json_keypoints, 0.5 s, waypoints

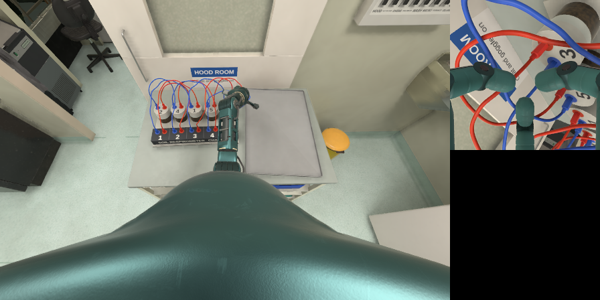R 718 -47 1040, 66 11 -74, -48 82 -31, 22, tips 0 -19 137, 17 10 137, -17 10 136. Base. Head 0 63. Camera 93 0 1683, 45 0 -89, 0 -100 0
{"arm": {"points": [638.4, -60.4, 1129.1, 728.2, -64.1, 1046.8, 707.8, -29.4, 1033.8], "thumb": [0.0, -19.0, 136.6], "index": [17.0, 9.8, 136.9], "middle": [-17.0, 9.8, 136.5]}, "base": [0.0, 0.0, 0.000], "head": [-0.001, 1.099]}

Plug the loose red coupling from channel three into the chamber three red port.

{"arm": {"points": [566.1, -91.0, 1169.4, 655.7, -108.7, 1086.0, 630.3, -57.5, 1069.2], "thumb": [0.0, -28.0, 136.6], "index": [25.0, 13.8, 136.9], "middle": [-24.0, 13.8, 136.5]}, "head": [0.001, 1.098]}
